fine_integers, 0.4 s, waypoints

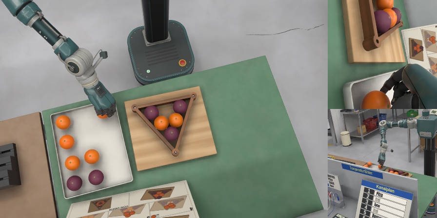R 499 -343 44, 26 -31 -92, 77 63 0, 28, tips 15 16 124, 15 75 125, 7 43 68, -10 40 60, -21 40 54. Base. Camera 813 -193 1100, -24 6 -97, 25 97 0
49866,-34283,4361,11804,24895,-2423,2804,1517,1628,12426,1512,7524,12536,657,4341,6801,-954,3973,6047,-2102,3956,5435,0,0,0

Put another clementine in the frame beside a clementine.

49919,-34283,5289,11803,24894,-2419,1324,1599,2897,12242,1626,6340,12354,658,4343,6354,-954,4073,5747,-2126,4092,5124,-2,8,0
